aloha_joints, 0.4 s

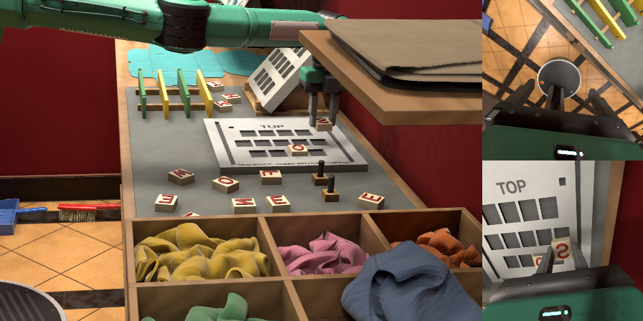R joints 83 38 -90 45 -91 84 -66, 767 -456 83, 0 0 -100, 96 -29 0, 35. L joints 103 32 -79 132 110 -95 111, 359 84 284, 0 0 -100, 17 -99 0, 110. Torso joints 612. Base. Camera -250 -1805 636, 48 80 -37, 87 -50 4
[1.791, 0.567, -1.386, 2.304, 1.912, -1.665, 1.938, 1.00, 1.457, 0.665, -1.563, 0.789, -1.590, 1.461, -1.157, 0.32, 0.612, 0.000, 0.000, 0.000]

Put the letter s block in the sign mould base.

[1.791, 0.567, -1.385, 2.305, 1.912, -1.665, 1.938, 1.00, 1.432, 0.638, -1.565, 0.766, -1.595, 1.433, -1.079, 0.23, 0.612, 0.000, 0.000, 0.000]
